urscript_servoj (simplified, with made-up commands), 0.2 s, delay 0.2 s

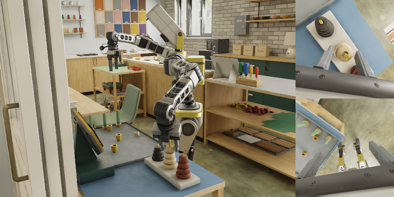R joints 113 13 -93 75 -68 98 -117, 465 -23 1183, 0 0 -100, 0 -100 0, 110. L joints 87 117 -115 55 114 -93 16, 14 663 936, -6 -42 -91, -99 12 0, 50. Torso joints 473. Base. Camera -127 1788 1417, 19 -95 -23, -98 -19 -3
right: servoj([1.9800, 0.2235, -1.6174, 1.3098, -1.1950, 1.7147, -2.0369])
right: rq_move(0)
left: servoj([1.5237, 2.0418, -2.0010, 0.9589, 1.9966, -1.6243, 0.2830])
left: rq_move(139)
set_torso([0.473])
set_base([0.000, 0.000, 0.0000])

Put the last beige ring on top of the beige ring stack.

right: servoj([1.9800, 0.2244, -1.6174, 1.3108, -1.1950, 1.7146, -2.0367])
left: servoj([1.4620, 2.0685, -1.8900, 0.9949, 1.9803, -1.6741, 0.3065])
set_base([0.000, 0.000, 0.0003])
